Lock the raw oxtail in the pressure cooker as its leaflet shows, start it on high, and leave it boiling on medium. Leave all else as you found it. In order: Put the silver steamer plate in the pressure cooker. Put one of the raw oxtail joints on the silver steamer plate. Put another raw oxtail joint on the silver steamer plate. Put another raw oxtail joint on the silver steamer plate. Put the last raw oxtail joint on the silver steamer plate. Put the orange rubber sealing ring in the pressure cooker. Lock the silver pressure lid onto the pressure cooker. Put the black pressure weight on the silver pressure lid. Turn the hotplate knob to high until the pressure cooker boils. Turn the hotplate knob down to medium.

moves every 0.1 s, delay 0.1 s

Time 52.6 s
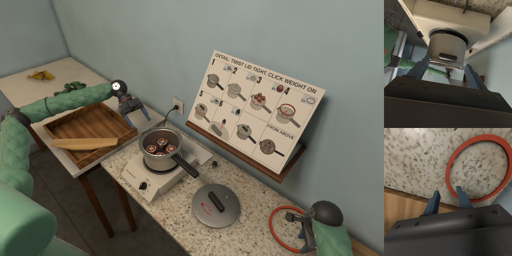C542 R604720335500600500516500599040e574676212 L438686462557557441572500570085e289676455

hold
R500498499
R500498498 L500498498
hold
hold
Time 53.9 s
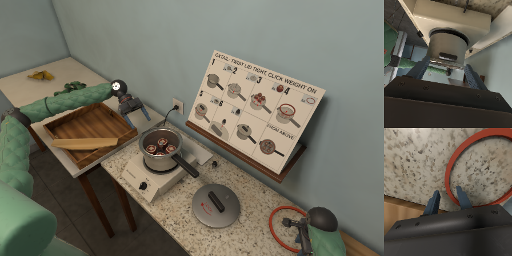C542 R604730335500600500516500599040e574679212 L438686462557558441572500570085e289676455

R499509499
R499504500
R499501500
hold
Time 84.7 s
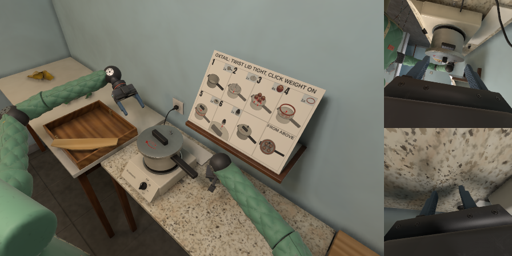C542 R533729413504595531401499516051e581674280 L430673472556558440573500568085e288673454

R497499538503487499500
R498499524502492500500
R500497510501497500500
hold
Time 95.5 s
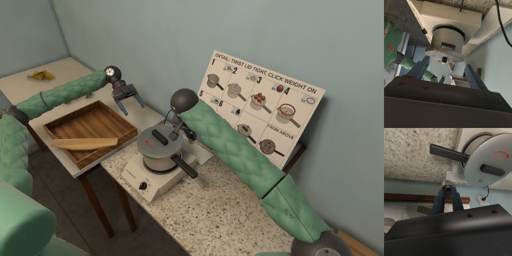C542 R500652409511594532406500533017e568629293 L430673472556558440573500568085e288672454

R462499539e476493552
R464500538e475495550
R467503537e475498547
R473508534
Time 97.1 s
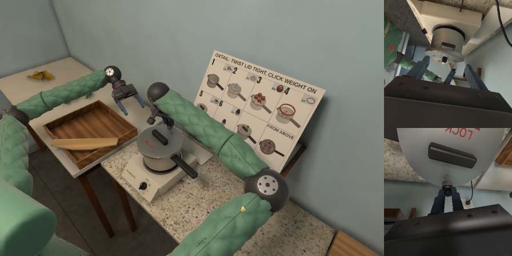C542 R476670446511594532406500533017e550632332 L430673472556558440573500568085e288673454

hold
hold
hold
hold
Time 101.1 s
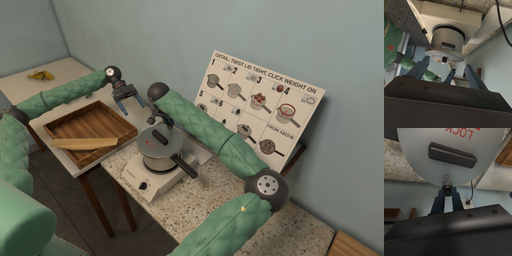C542 R476671446511594532406500533017e550632332 L430673472556558440573500568085e288673454

hold
hold
hold
hold
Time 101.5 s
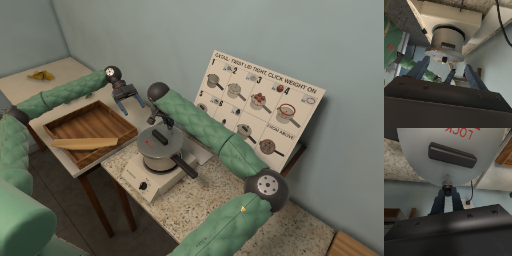C542 R476671446511594532406500533017e550632332 L430673472556558440573500568085e288673454

hold
hold
hold
hold
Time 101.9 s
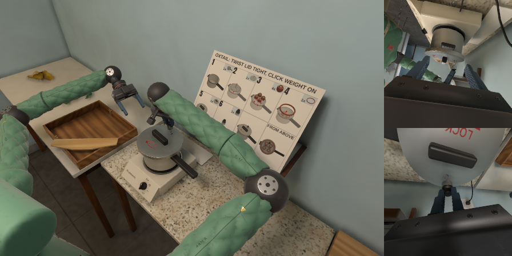C542 R476671446511594532406500533017e550632332 L430673472556558440573500568085e288673454

hold
R500499498
R500500498
R500502498
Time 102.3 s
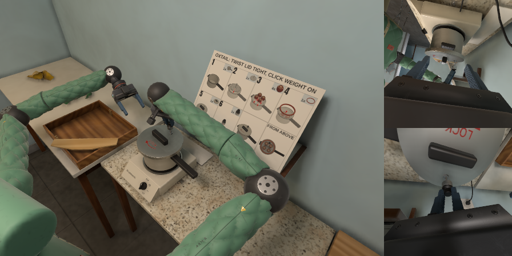C542 R476671446511594532406500533017e550632332 L430673472556558440573500568085e288673454

R501503498
R501503497
R500503497
R500504498
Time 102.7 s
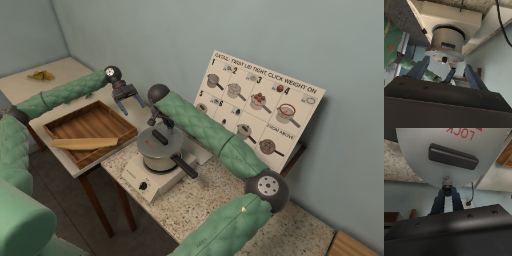C542 R476672446511594532406500533017e551633332 L430673472556558440573500568085e288673454

R500504499
R500505499
R500505498e499504504
R501506498
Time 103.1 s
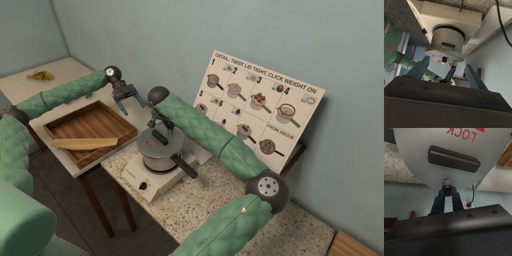C542 R476675446511594532406500533017e551634332 L430673472556558440573500568085e288673454

R500506498
R500507499
R500509499
R500510499
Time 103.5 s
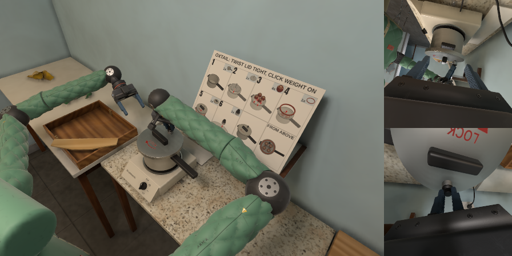C542 R476677446512594533406500533017e552634332 L430672472556558440573500568085e288672454

R500510499
R500510499
hold
hold
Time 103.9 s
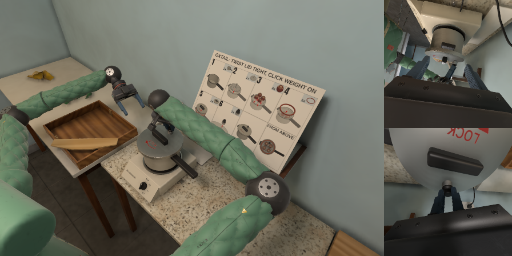C542 R476677446512594533406500533017e552635332 L430673472556558440573500568085e288673455

hold
hold
R500509499
R500508499
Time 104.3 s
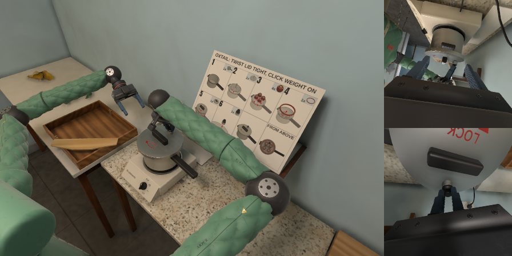C542 R476677446512594533406500533017e552635332 L430673472556558440573500568085e289673455

R500505499
R500503499
R500500498
R500498498
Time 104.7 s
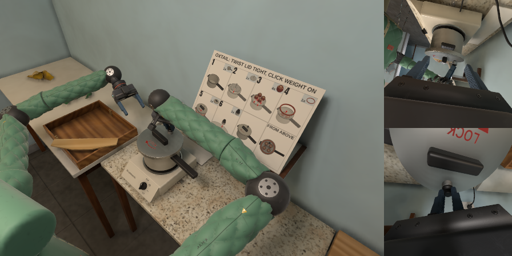C542 R476677446512594533406500533017e552635332 L430673472556558440573500568085e289673455

R500496498
hold
hold
hold
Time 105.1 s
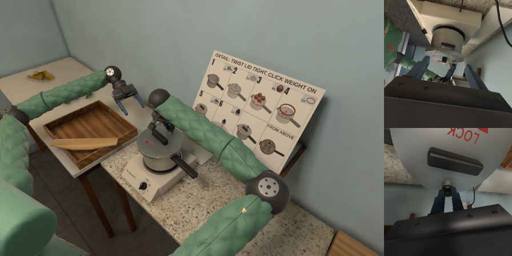C542 R476677446511594532406500533017e552635332 L430673472556558440573500568085e288673454

hold
R500496499501500500528
hold
hold
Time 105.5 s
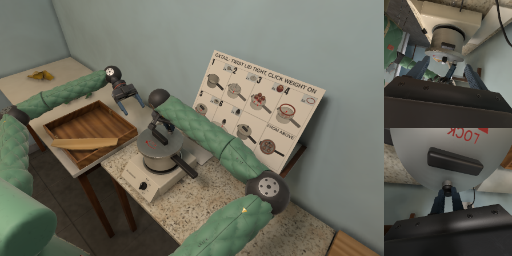C542 R476677446511594532406500533017e552635332 L430673472556558440573500568085e288673454

R500496498500500500500
hold
hold
hold
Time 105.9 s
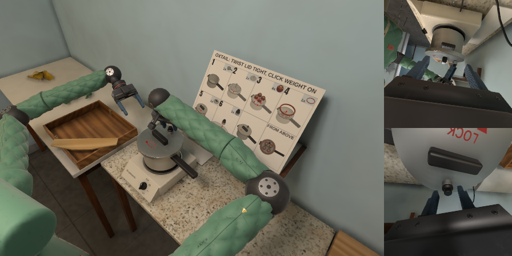C542 R476676446511594532406500533045e552635332 L430673472556558440573500568085e288673454

R500499499
hold
hold
hold
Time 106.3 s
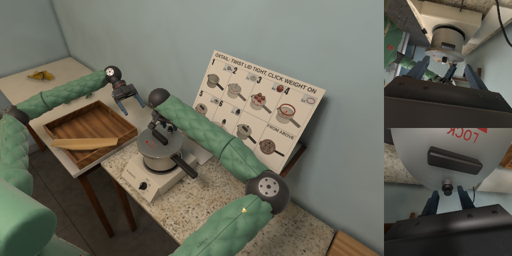C542 R476677446511594532406500533045e552635332 L430673472556558440573500568085e288673454

hold
hold
hold
hold
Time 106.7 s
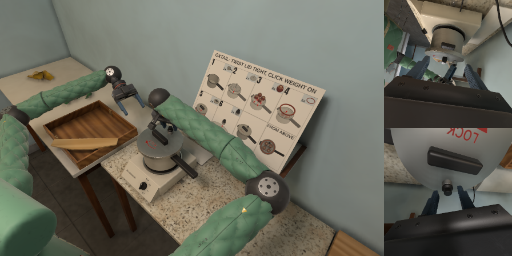C542 R476677446511594532406500533045e552635332 L430673472556558440573500568085e288673454

hold
hold
hold
hold
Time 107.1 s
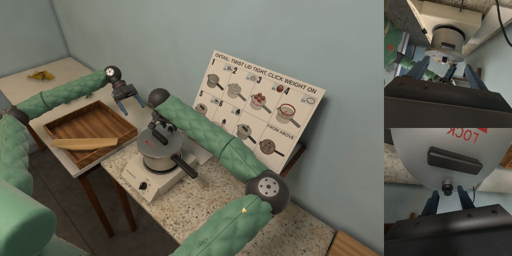C542 R476677446511594532406500533045e552635332 L430673472556558440573500568085e288673454

hold
hold
hold
hold
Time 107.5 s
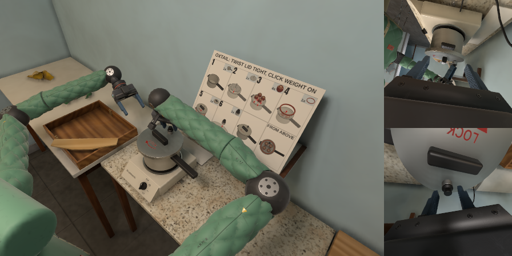C542 R476677446511594532406500533045e552635332 L430673472556558440573500568085e288673454

hold
hold
hold
hold
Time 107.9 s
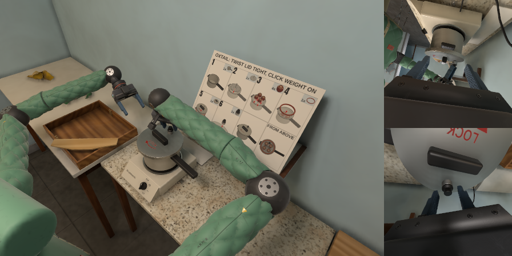C542 R476677446511594532406500533045e552635332 L430673472556558440573500568085e288673454

hold
hold
hold
hold
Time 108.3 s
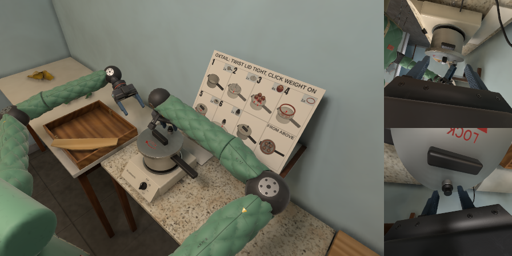C542 R476677446511594532406500533045e552635332 L430673472556558440573500568085e288673454

hold
hold
hold
hold
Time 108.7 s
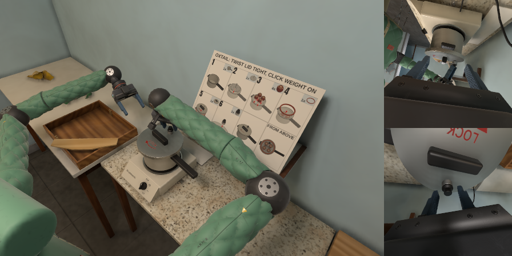C542 R476677446511594532406500533045e552635332 L430673472556558440573500568085e288673454

hold
hold
hold
hold
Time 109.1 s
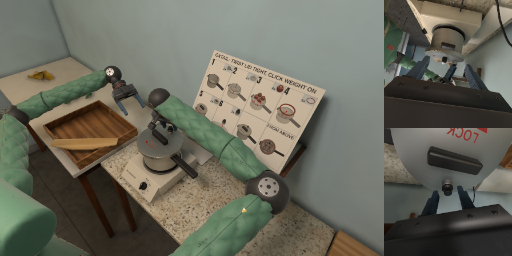C542 R476677446511594532406500533045e552635332 L430673472556558440573500568085e288673454

hold
hold
hold
hold
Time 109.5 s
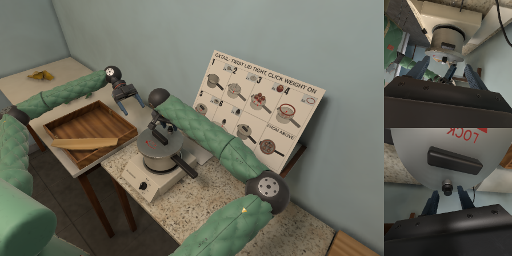C542 R476677446511594532406500533045e552635332 L430673472556558440573500568085e288673454

hold
hold
hold
hold
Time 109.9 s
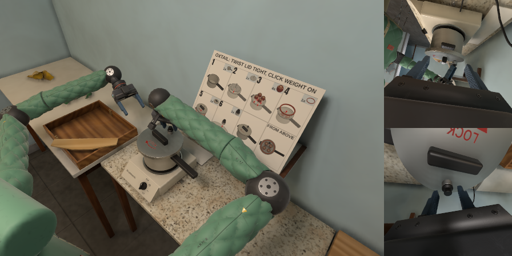C542 R476677446511594532406500533045e552635332 L430673472556558440573500568085e288673454

hold
hold
hold
hold
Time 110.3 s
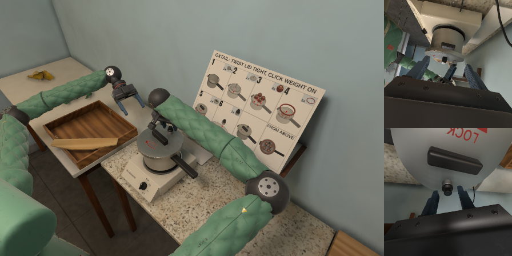C542 R476677446511594532406500533045e552635332 L430673472556558440573500568085e288673454

hold
hold
hold
hold
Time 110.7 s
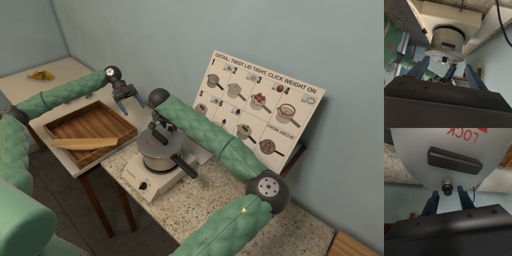C542 R476677446511594532406500533045e552635332 L430673472556558440573500568085e288673454

R500498498
R500496497
R499493496
R498488494
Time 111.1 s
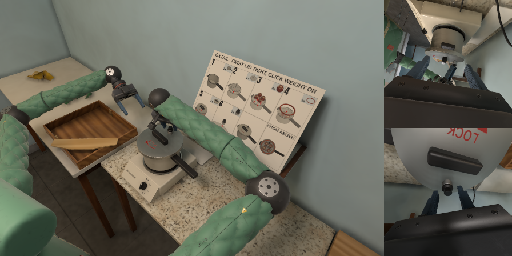C542 R476676446511594532406500533045e552634332 L430673472556558440573500568085e288673454

R496484490500500500497
R490482481
R483484472
R477487463501501500497e500489493
